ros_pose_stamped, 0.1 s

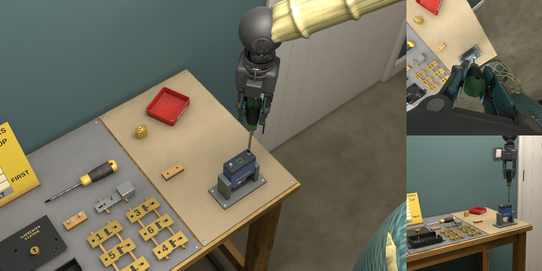R 529 187 300, 0 0 -100, -53 -85 0, 31. Camera -180 530 1262, 57 -18 -80, -31 -95 0
pose: {position: {x: 0.5294, y: 0.1866, z: 0.3003}, orientation: {x: 0.961, y: -0.277, z: 0.000, w: 0.001}}
gripper: {position: 0.0310}

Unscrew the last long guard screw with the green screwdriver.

pose: {position: {x: 0.5293, y: 0.1854, z: 0.3022}, orientation: {x: 0.863, y: -0.505, z: 0.004, w: 0.002}}
gripper: {position: 0.0168}
